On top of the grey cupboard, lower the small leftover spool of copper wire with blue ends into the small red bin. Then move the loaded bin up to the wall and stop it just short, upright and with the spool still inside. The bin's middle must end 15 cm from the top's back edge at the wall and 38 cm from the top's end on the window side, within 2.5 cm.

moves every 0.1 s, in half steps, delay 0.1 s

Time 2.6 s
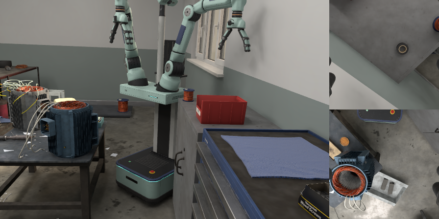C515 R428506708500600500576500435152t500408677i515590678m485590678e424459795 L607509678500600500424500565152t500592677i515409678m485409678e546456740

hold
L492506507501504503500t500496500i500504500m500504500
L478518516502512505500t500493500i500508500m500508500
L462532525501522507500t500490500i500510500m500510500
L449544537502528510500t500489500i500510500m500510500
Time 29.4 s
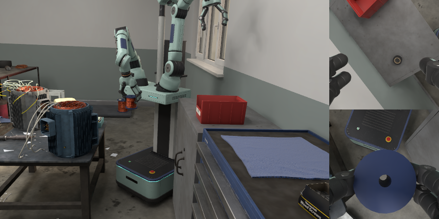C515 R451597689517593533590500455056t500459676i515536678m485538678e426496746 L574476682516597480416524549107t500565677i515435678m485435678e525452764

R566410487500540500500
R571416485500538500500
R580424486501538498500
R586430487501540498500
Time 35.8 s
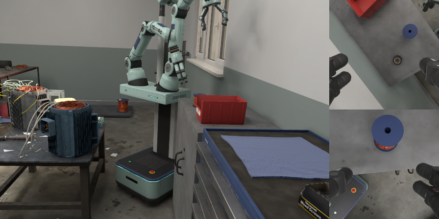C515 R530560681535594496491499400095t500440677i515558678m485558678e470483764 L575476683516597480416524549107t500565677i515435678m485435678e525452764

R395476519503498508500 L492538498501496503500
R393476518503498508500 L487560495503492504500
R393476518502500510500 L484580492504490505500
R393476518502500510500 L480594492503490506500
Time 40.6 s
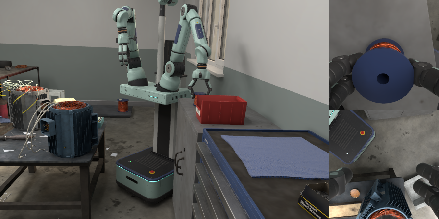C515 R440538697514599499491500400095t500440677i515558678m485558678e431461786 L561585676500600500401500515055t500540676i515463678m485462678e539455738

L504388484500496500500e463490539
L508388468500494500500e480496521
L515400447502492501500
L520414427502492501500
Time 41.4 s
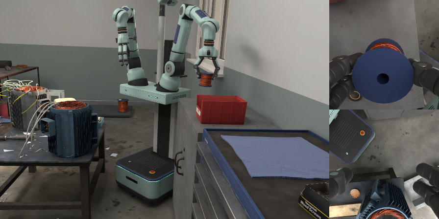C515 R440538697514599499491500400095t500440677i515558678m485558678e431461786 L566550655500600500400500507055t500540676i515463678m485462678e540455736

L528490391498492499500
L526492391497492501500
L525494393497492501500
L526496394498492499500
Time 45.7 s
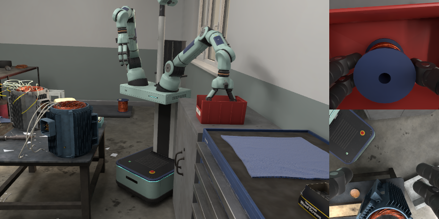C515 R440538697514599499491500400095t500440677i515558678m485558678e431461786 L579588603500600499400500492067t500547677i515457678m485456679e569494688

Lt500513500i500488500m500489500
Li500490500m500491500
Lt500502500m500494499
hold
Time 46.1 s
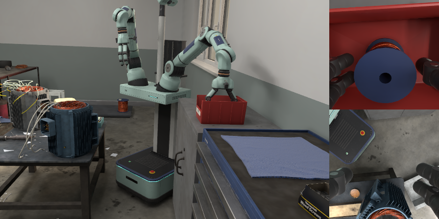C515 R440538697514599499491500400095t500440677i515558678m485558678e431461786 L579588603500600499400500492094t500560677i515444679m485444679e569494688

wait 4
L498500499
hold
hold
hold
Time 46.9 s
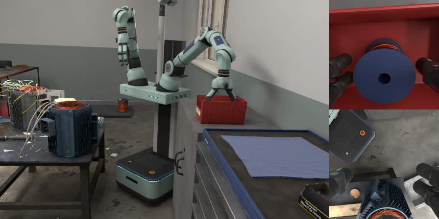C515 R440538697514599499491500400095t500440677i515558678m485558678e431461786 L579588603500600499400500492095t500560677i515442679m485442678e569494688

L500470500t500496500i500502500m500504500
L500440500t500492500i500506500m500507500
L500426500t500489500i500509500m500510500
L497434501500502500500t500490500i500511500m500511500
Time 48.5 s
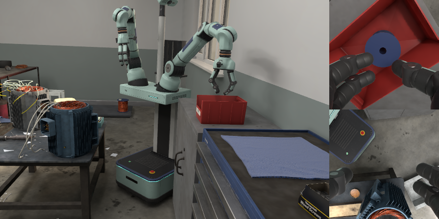C515 R440538697514599499491500400095t500440677i515558678m485558678e431461786 L579563606500600499415500553029t500525675i515474677m485474677e566487693

L499494520500538500500t500504501
L500496521500538500500
L500496521500536500500
L498498521500536500500
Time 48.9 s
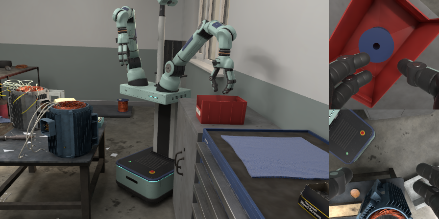C515 R440538697514599499491500400095t500440677i515558678m485558678e431461786 L579562610500600500433500574039t500532676i515470678m485470678e566483697

L498498521500536500500
L499498520500536500500
L499500520502536501500
L499500520502536501500
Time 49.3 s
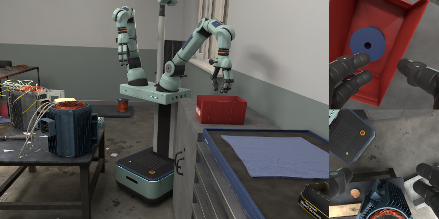C515 R440538697514599499491500400095t500440677i515558678m485558678e431461786 L578561614500600499455500589039t500532676i515470678m485470678e566480701

L500502521500536500500e504490518
L500502522500536500500e506488519
L500500522500536500500
L500500518500534500500
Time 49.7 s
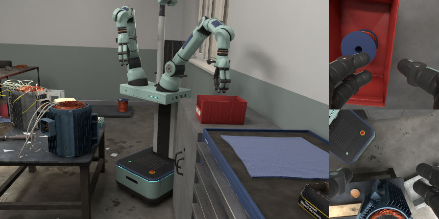C515 R440538697514599499491500400095t500440677i515558678m485558678e431461786 L578562619500600500480500598039t500532676i515470678m485470678e567478705

L498502512500522500500
L500500504
hold
hold
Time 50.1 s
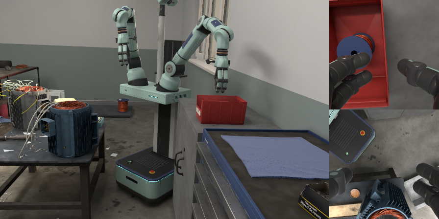C515 R440538697514599499491500400095t500440677i515558678m485558678e431461786 L578562620500600500493500600039t500532676i515470678m485470678e566476707

hold
L495522502t500497500i500503500m500503500
L490546502t500495500i500505500m500505500
L490558502503498499500
L496552500t500495500i500504500m500505500
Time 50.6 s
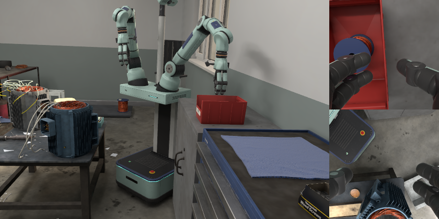C515 R440538697514599499491500400095t500440677i515558678m485558678e431461786 L577567621500600500493500600035t500530676i515472678m485472678e567476706

L500540500t500496500i500504500m500505500
L502526501t500496500i500504500
L499512502t500496500i500504500m500505500
Lt500496500i500504500m500505500
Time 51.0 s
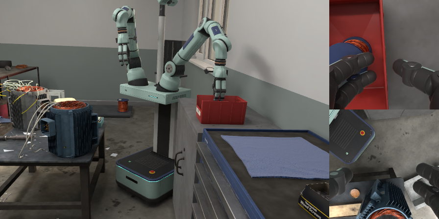C515 R440538697514599499491500400095t500440677i515558678m485558678e431461786 L577576621500600501492499600024t500524676i515477678m485478678e568479704

Lt500496500i500504500
Lt500496500i500504500m500505500
Lt500496500i500504500m500505500
Lt500496500i500504500
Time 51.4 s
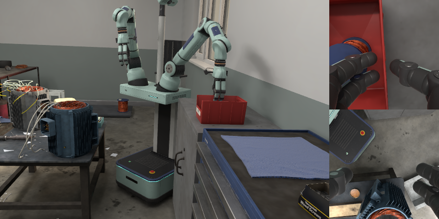C515 R440538697514599499491500400095t500440677i515558678m485558678e431461786 L577576621500600501492499600015t500519676i515481678m485482678e568479704

Lt500496500i500504500m500505500
Lt500496500i500504500m500505500
Lt500496500i500504500m500505500
Lt500496500i500505500m500505500
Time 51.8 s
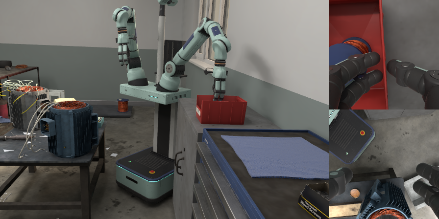C515 R440538697514599499491500400095t500440677i515558678m485558678e431461786 L577576621500600501492499600005t500515676i515486678m485488678e568479704

Lt500496500i500505500m500500499
Lt500501500i500505500
Lt500495498i500503499m500505498
L504500505t500483492i500512494m500515494
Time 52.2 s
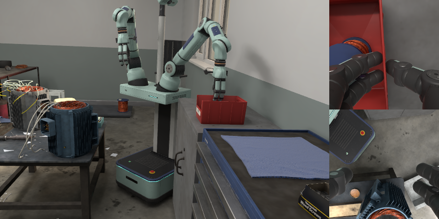C515 R440538697514599499491500400095t500440677i515558678m485558678e431461786 L577576621500600501492499600001t500512677i515490678m485489678e568479704

L510500515t500472485i500520490m500523490
L519500528500498500500t500470482i500523488m500525488
L529500540m500526488
L537498549500496500500m500526487
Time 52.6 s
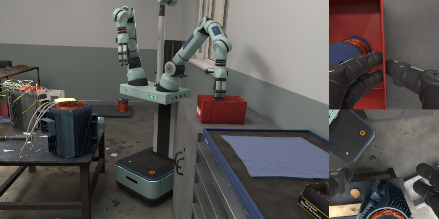C515 R440538697514599499491500400095t500440677i515558678m485558678e431461786 L579576623500600501492499600000t500510676i515491678m485490678e568477706

L544498559t500472483
L547500565500496500500e492474541
L551500570
L552500573502496501500
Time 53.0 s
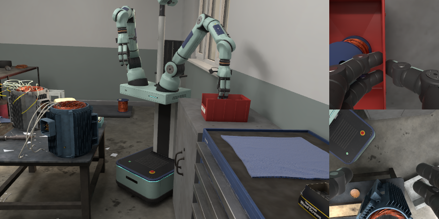C515 R440538697514599499491500400095t500440677i515558678m485558678e431461786 L587576635500600500490500600000t500510676i515491677m485490678e566472714

L550500572502494501500
L550500569
L550500567502496501500
L546500563502496501500
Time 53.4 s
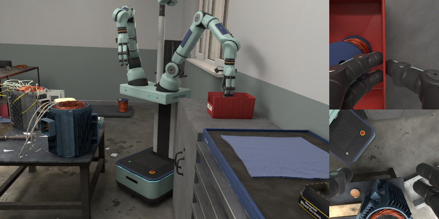C515 R440538697514599499491500400095t500440677i515558678m485558678e431461786 L598576649500600500487500599000t500510676i515491677m485490678e562467721

L539500554
L531500544
L523500533502498501500
L516500524502496501500
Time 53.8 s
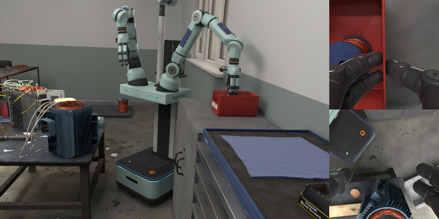C515 R440538697514599499491500400095t500440677i515558678m485558678e431461786 L606576661500600500486500599000t500510676i515491677m485490678e559465723

L513500518
L510500512
hold
hold
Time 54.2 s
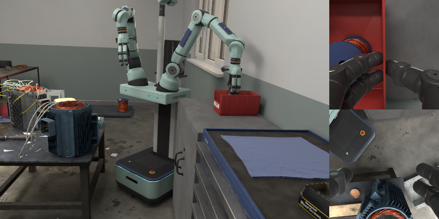C515 R440538697514599499491500400095t500440677i515558678m485558678e431461786 L609576665500600500485500599000t500510676i515492677m485490678e559464724

hold
Lt500485493i500512495m500514495
Lt500499500i500501500m500501500
Lt500501500i500499500m500499500
hold
L499502502500500500500t500500499i500499499m500500499
Lt500501499m500500499
Lt500505500i500495500m500496500
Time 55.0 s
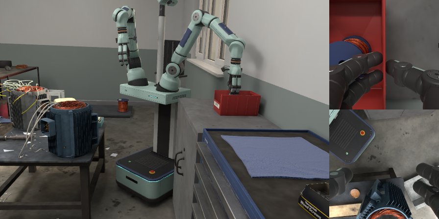C515 R440538697514599499491500400095t500440677i515558678m485558678e431461786 L609576665500600501485499599001t500512676i515489678m485488678e559464724

Lt500510500i500490500m500491500
L500500500t500512501i500486500m500486500
Lt500512500i500487500m500487500
R500500500 Lt500512500i500488500m500489500
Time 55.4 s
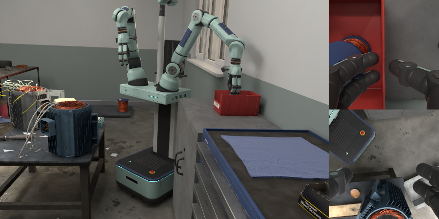C515 R440538697514599499491500400095t500440677i515558678m485558678e431461786 L609576665500600501485499599017t500521676i515481677m485480678e559464724

Lt500512500i500489500m500490500
Lt500510500i500490500m500491500
Lm500493500
hold
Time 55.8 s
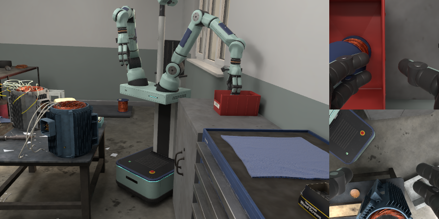C515 R440538697514599499491500400095t500440677i515558678m485558678e431461786 L609576665500600501485499599045t500535676i515467678m485467678e559464724

hold
hold
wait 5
L500490500
L500470500
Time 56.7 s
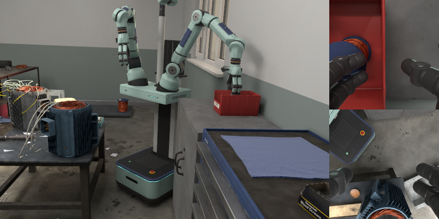C515 R440538697514599499491500400095t500440677i515558678m485558678e431461786 L609576665500600501485499599051t500537676i515464678m485464678e559464724

L499444502
L495420504
L486410513
L470412532
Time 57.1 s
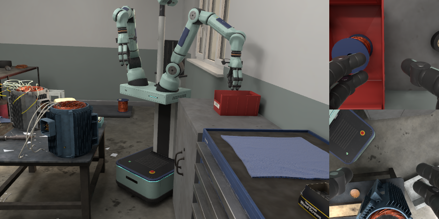C515 R440538697514599499491500400095t500440677i515558678m485558678e431461786 L609563665500600500485500599051t500537676i515464678m485463678e554462726

L452422547e424470537
L442438558e422472545
L444456559
L453472550
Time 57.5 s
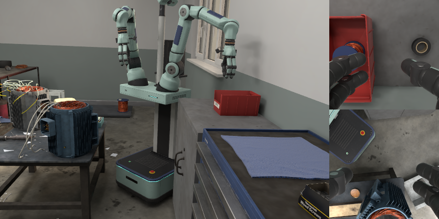C515 R440538697514599499491500400095t500440677i515558678m485558678e431461786 L599548675501600500485500599051t500537676i515464678m485463678e538456733

L468484531
L486494513
L498500504
hold
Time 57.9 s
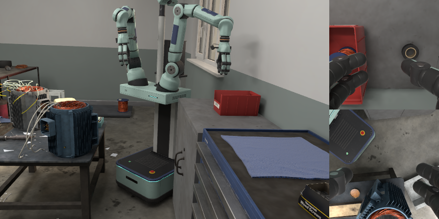C515 R440538697514599499491500400095t500440677i515558678m485558678e431461786 L593545681500600500485500599051t500537676i515464678m485463678e528453738

hold
hold
hold
hold
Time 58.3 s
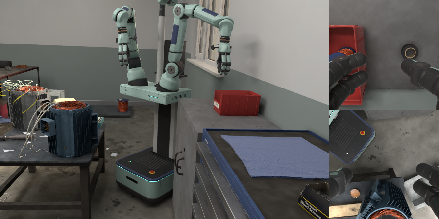C515 R440538697514599499491500400095t500440677i515558678m485558678e431461786 L593545681500600501485499599051t500537676i515464678m485463678e529453738

hold
hold
hold
hold
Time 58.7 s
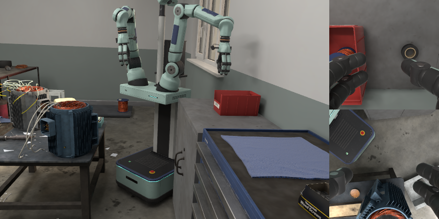C515 R440538697514599499491500400095t500440677i515558678m485558678e431461786 L593545681500600501485499599051t500537676i515464678m485463678e529454738

done
